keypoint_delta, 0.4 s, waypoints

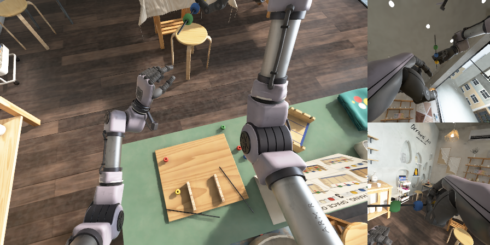R 34 273 462, -66 75 7, -46 -48 74, 0, tips 15 39 108, 21 51 109, 5 44 68, -12 41 59, -27 39 54. L -46 462 401, 76 -9 65, 16 98 -6, 23, tips 15 -20 124, 23 -73 126, 5 -44 74, -11 -40 66, -27 -38 59. Base. Head 0 65. Camera 806, 0 90 43, 100 0 0

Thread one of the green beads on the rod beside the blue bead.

R500500500t502506497i500497499m500500500r500500500l500500500 L500500500501505500499496500t500500500i500500500m500500500r500500500l500500499 B505504509
